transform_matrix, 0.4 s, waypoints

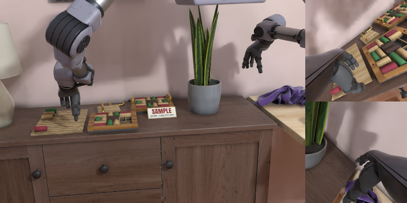R 301 -328 185, 0 1 -100, 100 0 0, 96, tips 15 -12 123, 26 105 124, 5 106 125, -16 106 122, -40 102 103. L 290 453 72, 0 0 -100, -100 9 0, 50, tips 15 -13 125, 23 -79 126, 5 -78 126, -11 -40 66, -27 -37 59. Base. Camera -1003 505 499, 92 -26 -29, -28 -96 -3
right matrix: -0.002 1.000 0.003 0.301 1.000 0.002 0.015 -0.328 0.015 0.003 -1.000 0.185; gripper: 0.096; thumb: 0.015 -0.012 0.123; index: 0.026 0.105 0.124; middle: 0.005 0.106 0.125; ring: -0.016 0.106 0.122; little: -0.040 0.102 0.103
left matrix: -0.086 -0.996 -0.003 0.290 -0.996 0.086 0.000 0.453 0.000 0.003 -1.000 0.072; gripper: 0.050; thumb: 0.015 -0.013 0.125; index: 0.023 -0.079 0.126; middle: 0.005 -0.078 0.126; ring: -0.011 -0.040 0.066; little: -0.027 -0.037 0.059
base: 0.000 0.000 0.000

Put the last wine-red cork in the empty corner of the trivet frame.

right matrix: -0.003 1.000 0.002 0.301 1.000 0.003 0.015 -0.328 0.015 0.002 -1.000 0.185
left matrix: -0.123 -0.992 -0.003 0.305 -0.992 0.123 -0.003 0.509 0.003 0.002 -1.000 0.067; gripper: 0.038; thumb: 0.015 -0.019 0.124; index: 0.023 -0.072 0.126; middle: 0.005 -0.073 0.126; little: -0.027 -0.038 0.059
